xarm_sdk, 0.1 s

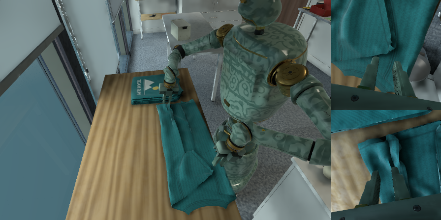R 462 -168 879, 16 -2 -99, -97 17 -16, 22. L 375 322 895, 33 -5 -94, -93 16 -33, 26. Base. Camera 690 684 1617, -18 -71 -68, -96 28 -4
right.set_servo_cartesian([461.8, -167.7, 878.9, -170.7, 0.2, -99.7])
right.set_gripper_position(167)
left.set_servo_cartesian([375.1, 322.5, 894.9, -160.6, 0.4, -99.7])
left.set_gripper_position(199)
base.move(0.0, 0.0, 0.0)

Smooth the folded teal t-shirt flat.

right.set_servo_cartesian([475.6, -173.5, 872.5, -176.1, 0.3, -99.7])
right.set_gripper_position(136)
left.set_servo_cartesian([375.2, 322.5, 894.8, -160.6, 0.4, -99.7])
base.move(-0.1, -0.1, 0.0)
